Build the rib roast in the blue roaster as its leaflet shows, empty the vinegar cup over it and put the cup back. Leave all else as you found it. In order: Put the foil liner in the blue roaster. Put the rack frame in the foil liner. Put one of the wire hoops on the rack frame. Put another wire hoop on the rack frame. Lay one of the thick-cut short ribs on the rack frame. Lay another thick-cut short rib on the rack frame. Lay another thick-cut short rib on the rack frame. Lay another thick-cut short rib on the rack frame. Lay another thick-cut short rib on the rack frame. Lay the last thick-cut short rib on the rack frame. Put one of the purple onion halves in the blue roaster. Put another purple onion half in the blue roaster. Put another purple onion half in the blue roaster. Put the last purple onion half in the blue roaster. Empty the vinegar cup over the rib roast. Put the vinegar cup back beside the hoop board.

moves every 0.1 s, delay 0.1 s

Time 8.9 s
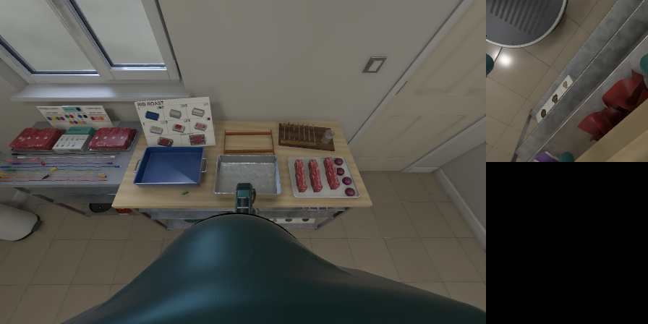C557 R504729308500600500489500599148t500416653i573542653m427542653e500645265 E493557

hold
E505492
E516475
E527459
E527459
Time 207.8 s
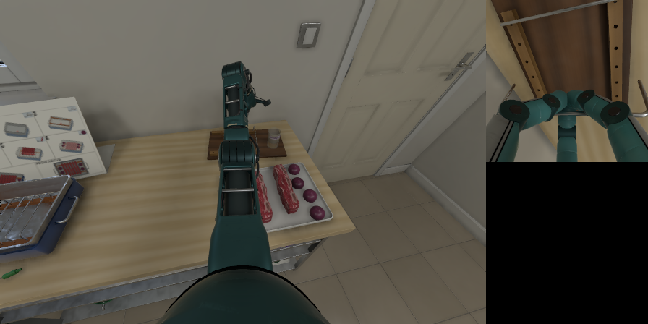C547 R497608410486598515438502422000t500493653i506504654m493504653e497579328 E500547

R452498483497505501500t500505498i494497496m505497497
R453499483498506501500
R452499482498506501500
R452499481498506501500m506497497
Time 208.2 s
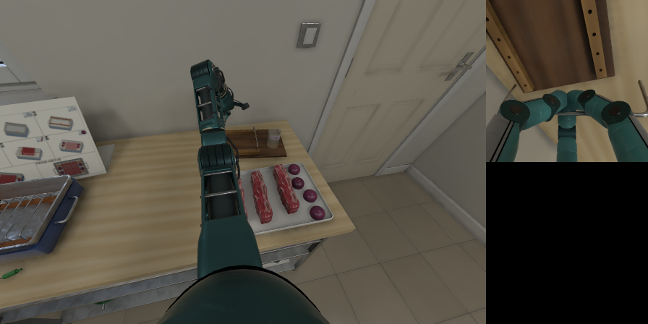C547 R474606402485598512431498427000t500492654i506504654m493504654e484581326 E500547

R452499481498506500500
R453499481499506500500
R453498481500507500500
R453499480501507500500
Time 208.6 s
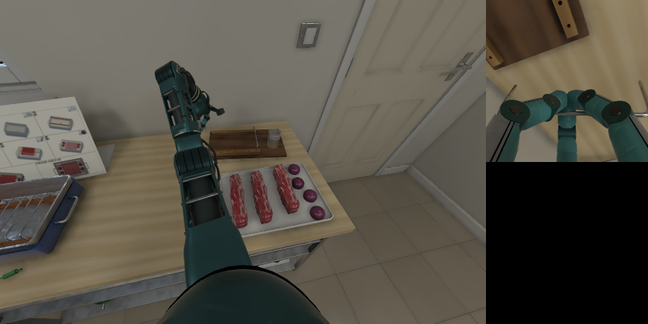C547 R454606394486598512425497434000t500492654i507504654m493504654e471581322 E500547

R453498480501507500500
R455499480501507500500
R457498480501507500500
R464498483501506500500
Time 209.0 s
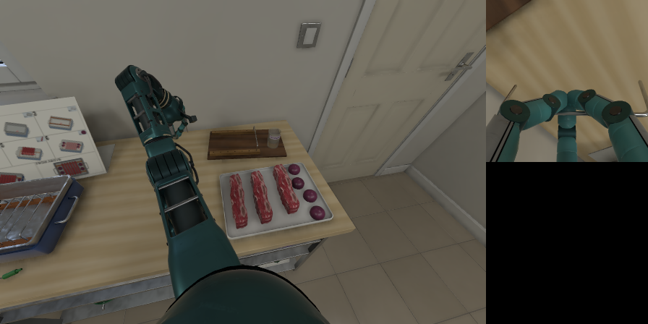C547 R434605385488598515418499443000t500492654i507504654m493504654e459579317 E500547

R473499488501504500500
R485500494
hold
hold
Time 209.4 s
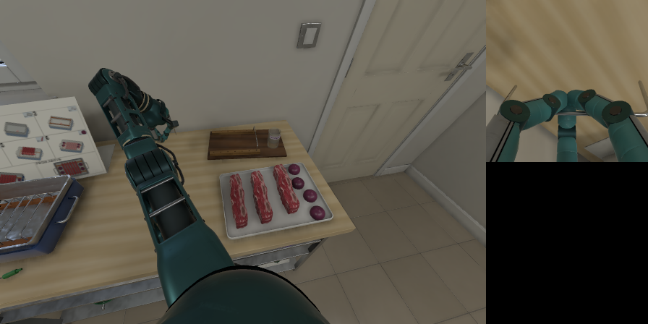C547 R424605381489598517415499447000t500493654i507504654m493504654e451575313 E500547

hold
B500500502
B498500507
B496500514
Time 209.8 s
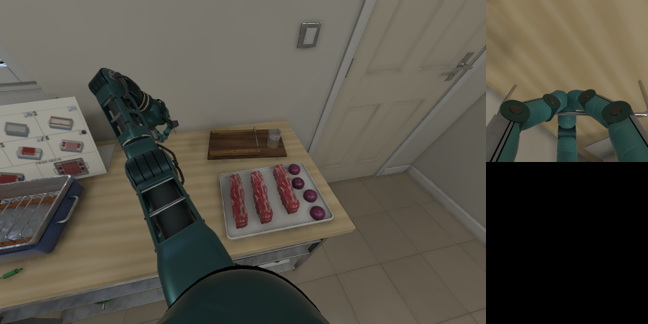C547 R424605381488598517415499447000t500492654i507504654m493504654e451575313 E500547

R500499499501500500500 B495500522
R499499498 B494500529
B491500536
R499500499 B489500542
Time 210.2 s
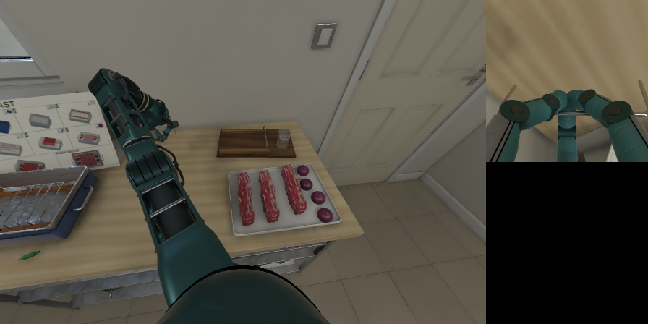C547 R424605381488598518415499447000t500492654i507504654m493504654e452575314 E500547

B488499548
B487499554
B486499559
R499500500 B484499564
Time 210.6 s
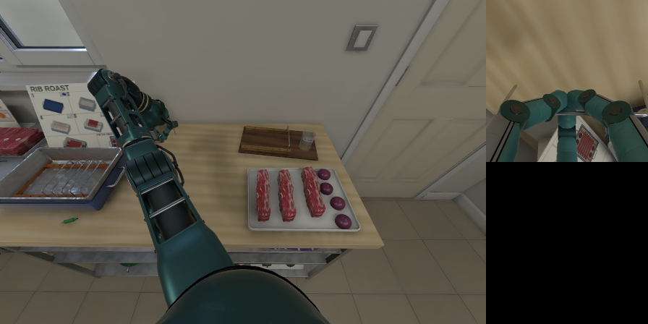C547 R424605381488598518415499447000t500492654i507504654m493504654e453575314 E500547

B483499569
B482499573
R500499499 B481499577
B480498580
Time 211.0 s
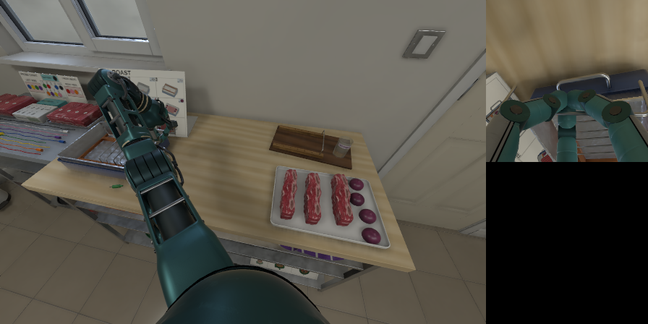C547 R424605381488598518415499447000t500492654i507504654m493504654e454575315 E500547

B480498582
B480498582
B479498583
B479498584
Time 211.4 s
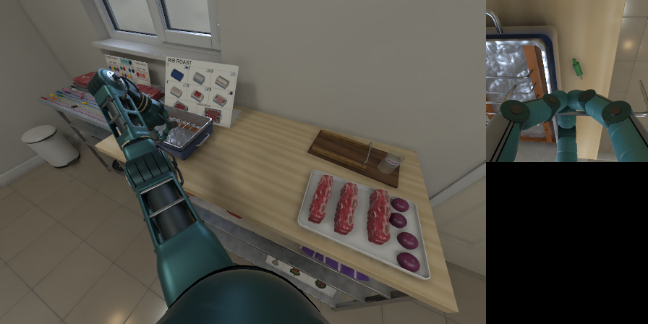C547 R424605381488598518415500447000t500492654i507504654m493504654e454575315 E500547

B480498584
B480498584
B480498582
B480498580
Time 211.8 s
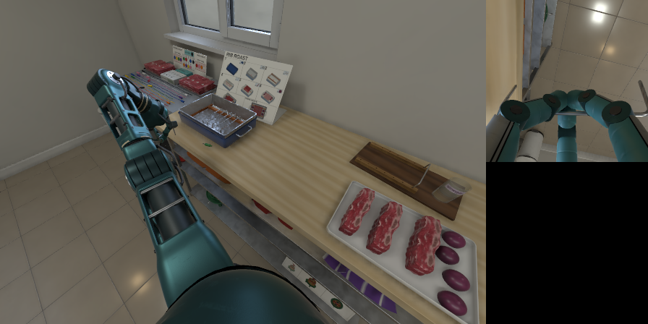C547 R424605381488598518415500447000t500492654i507504654m493504654e454575315 E500547

B481498577
B482498574
B483498570
B484498566
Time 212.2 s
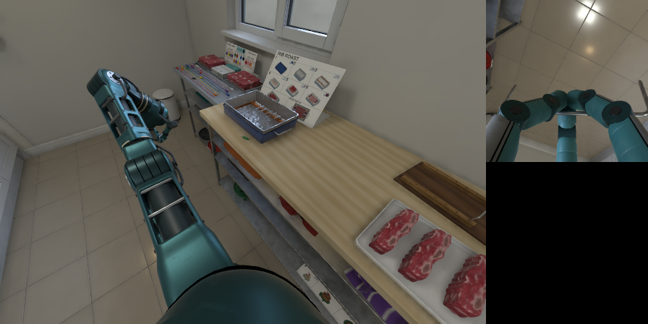C547 R424605381489598518415500447000t500493654i507504654m493504654e453575315 E500547

B485499560
R501500500 B486499555
B488499550
B490499545
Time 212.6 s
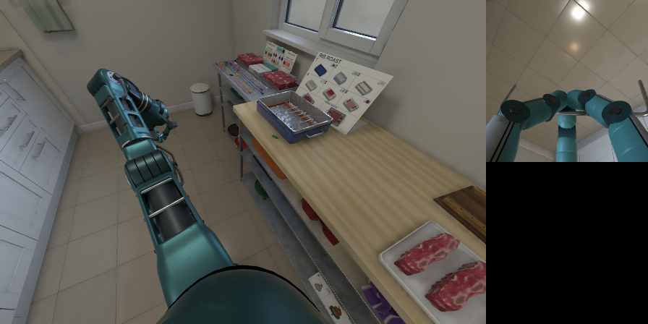C547 R424605381488598518415500447000t500493654i507504654m493504654e453575314 E500547

R501500501 B491499537
B493499531
B495499524
B496499518
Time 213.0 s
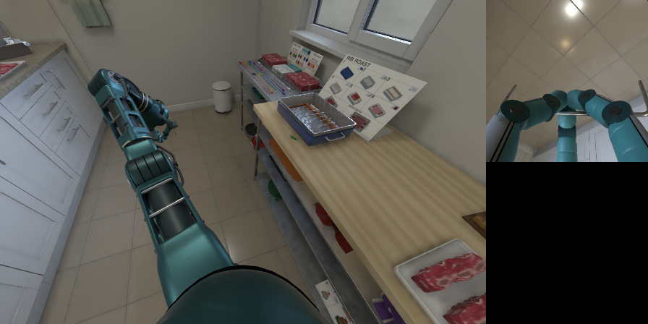C547 R424605381488598518415500447000t500493654i507504654m493504654e452575313 E500547

R502500501 B498499510
hold
hold
hold
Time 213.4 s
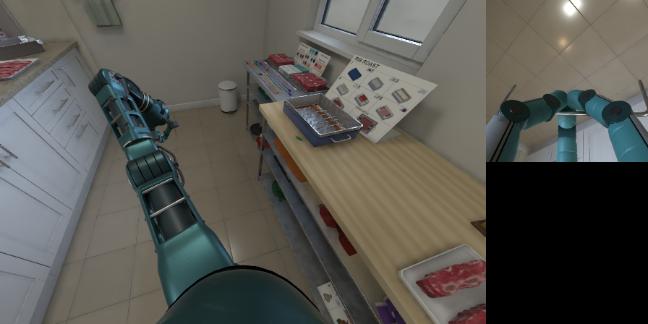C547 R424605381488598518415500447000t500493654i507504654m493504654e451576313 E500547

hold
hold
B502500500
B511500498
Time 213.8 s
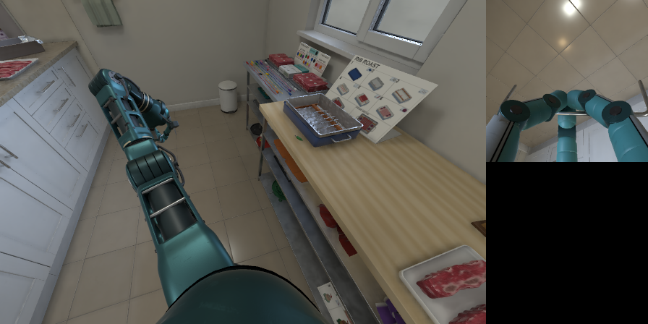C547 R424605381488598518415499447000t500493654i507504654m493504654e451576313 E500547

B524500497
B536500499
B547501502
B555501500
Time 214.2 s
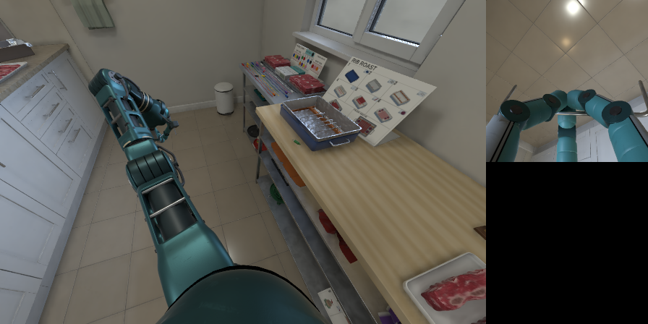C547 R424605381488598518415500447000t500493654i507504654m493504654e451576310 E500547

B561501497
B564501494
B564501493
B560500493
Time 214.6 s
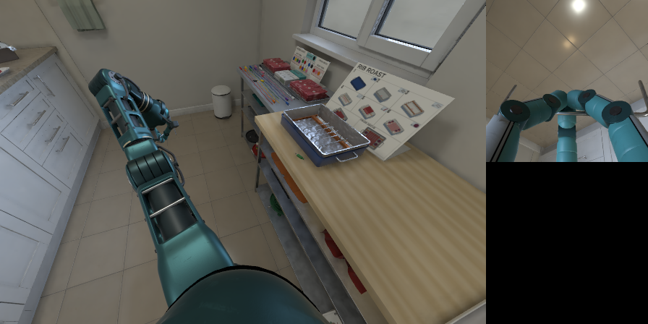C547 R424605381488598518415499447000t500493654i507504654m493504654e451576309 E500547

B554500493
B546501495
B535501496
B522501495
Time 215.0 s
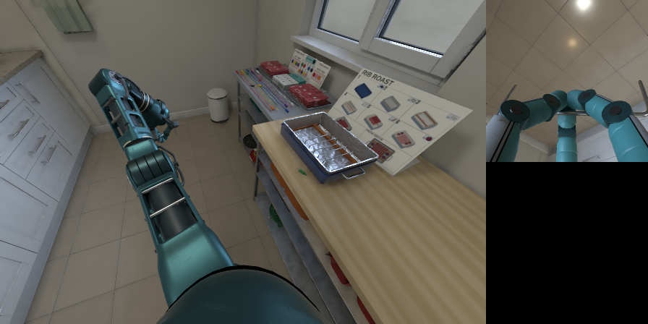C547 R424605381488598517415499447000t500493654i507504654m493504654e451576310 E500547

hold
B503501493
B503501484
B506501472
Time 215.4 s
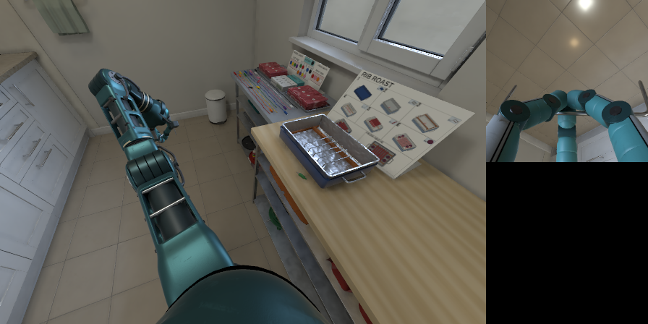C547 R424605381488598518415500447000t500493654i507504654m493504654e451576313 E500547

R502502503 B509500462
R502501503 B512500453
R502500501 B514500445
B515500437
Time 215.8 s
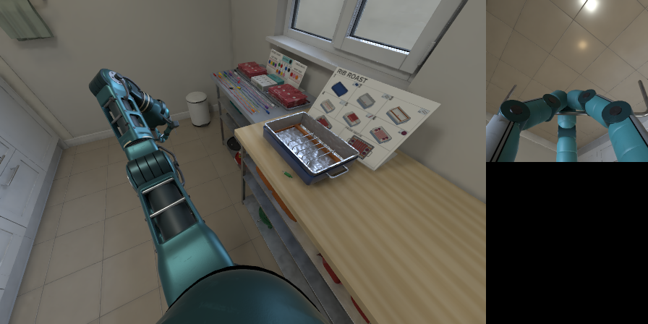C547 R425605381488598518415500447000t500493654i507504654m493504654e450576311 E500547

R501500500 B517500431
R501500501 B519499425
B520499421
B520499418
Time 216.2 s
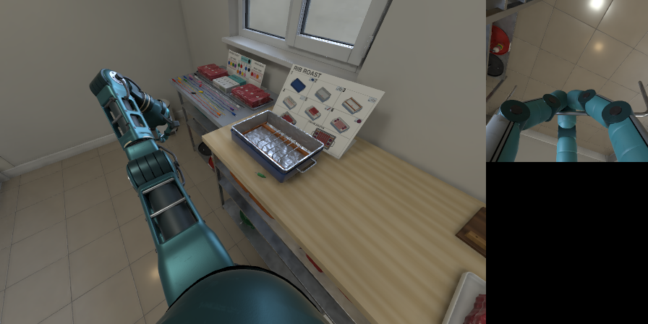C547 R425605381489598518415500447000t500493654i507504654m493504654e449576310 E500547

R501499500 B520499417
B521499416
B520499418
B519499422
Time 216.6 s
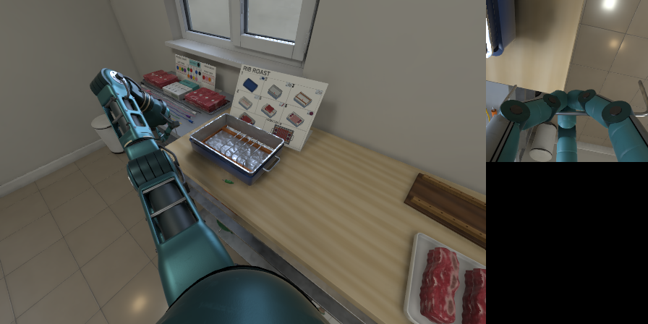C547 R425605381488598518415499447000t500493654i507504654m493504654e449576310 E500547

B518499426
B517499433
B515499440
R500500499 B513499449
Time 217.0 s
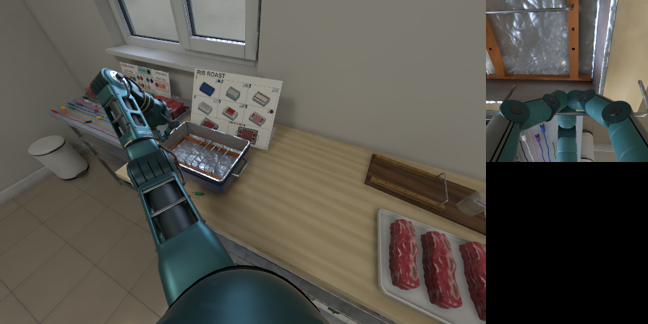C547 R425605381488598517415499447000t500493654i507504654m493504654e450576311 E500547

R499500499 B511500459
B508500470
R498499498 B505500480
B502500491
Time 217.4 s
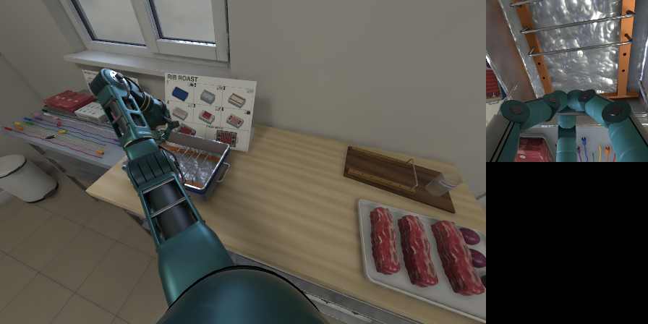C547 R425605381488598517415499447000t500493654i507504654m493504654e451576312 E500547

hold
R499499499
hold
hold
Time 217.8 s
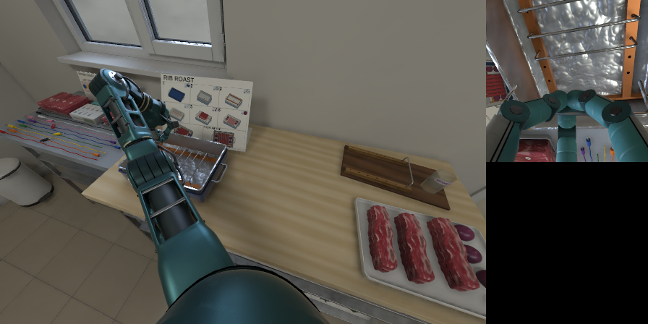C547 R424605381488598518415499447000t500493654i507504654m493504654e451576313 E500547

hold
R498511498
R495523497500499500500
R492531496
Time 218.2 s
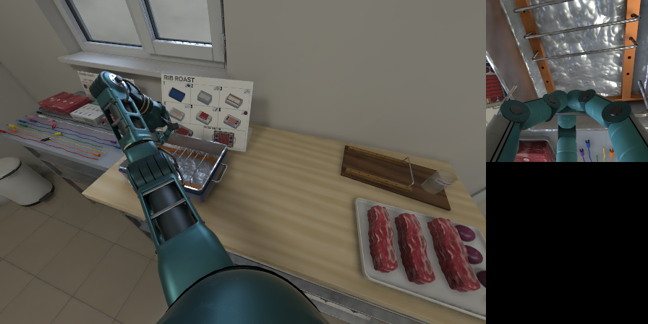C547 R424608380488598517415499447000t500493654i507504654m493504654e451577312 E500547

R492533496500499501500
R494529496
R496522497
R498512499
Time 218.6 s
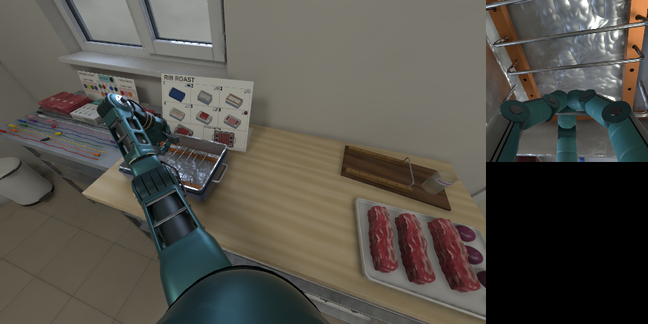C547 R421620379487598517416499446000t500493654i507504654m493504654e451586310 E500547

hold
hold
hold
hold
hold
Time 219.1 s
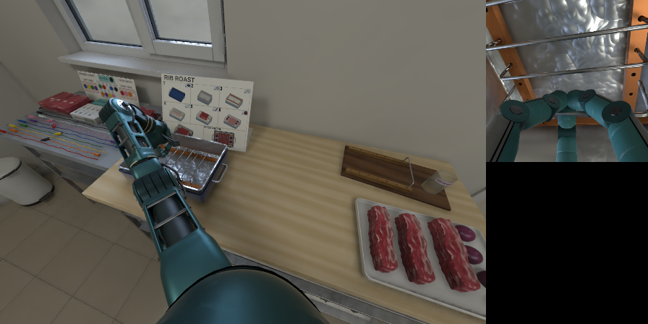C547 R420623379487598517416499446000t500493654i507504654m493504654e451587309 E500547

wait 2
R500502499503500499500
R499504497506501498500
R497505496506501498500
R497503497505501498500
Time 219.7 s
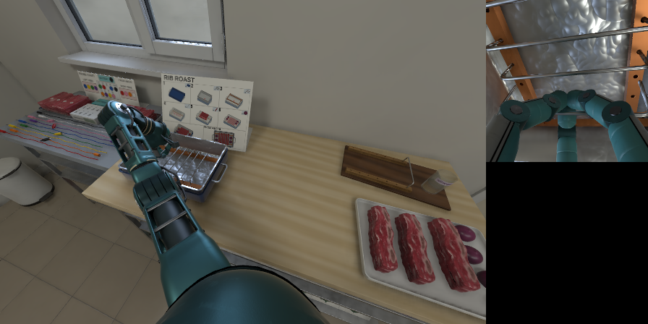C547 R420624378489597521416502446000t500493654i507504654m493504654e450591308 E500547

R499502498
R500501499501500499500
hold
hold
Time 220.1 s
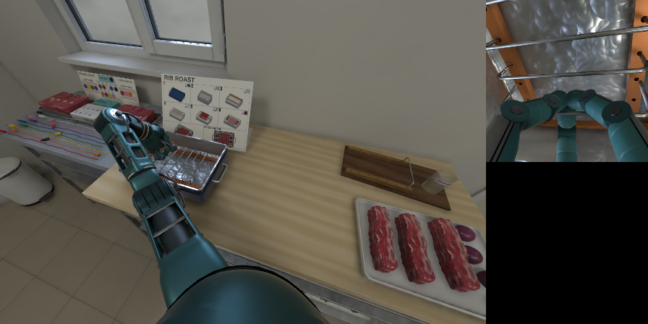C547 R420625378491596526415506447000t500493654i507504654m493504654e449594306 E500547

hold
hold
R501500501
hold
hold
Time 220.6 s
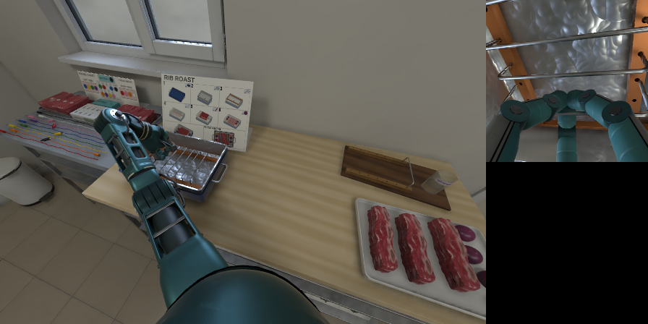C547 R420625378491596526415507447000t500493654i507504654m493504654e449593306 E500547

hold
R500502500
R499504500
R498505500500501500500
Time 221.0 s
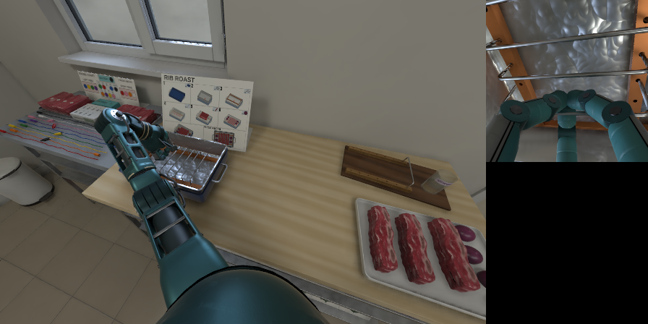C547 R420625378491596526415506447000t500493654i507504654m493504654e449594306 E500547

R498504500
R498502501
R498503501
R498503501
